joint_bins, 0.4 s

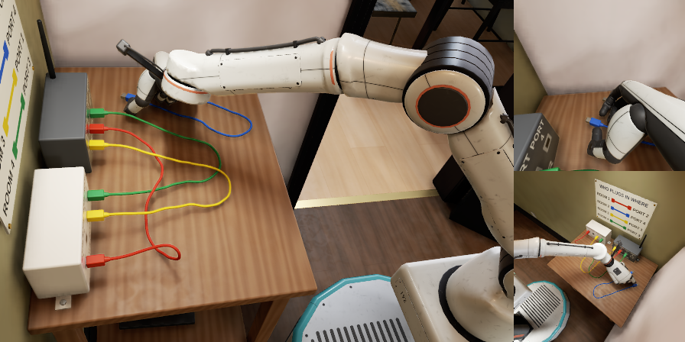R joints 37 44 76 -65 40 117, 672 -571 12, 50 -19 -84, -40 -92 -3, 17, tips 25 40 154, 24 94 156, 9 62 105, -14 57 94, -30 56 84. Torso joints 374. Base. Camera 673 212 717, -25 -60 -76, -96 21 16

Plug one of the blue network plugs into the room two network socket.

128 131 128 125 126 132 14 128 131 128 129 123 128 128 128 128 128 128 128 128 128 128 128 128 128 128
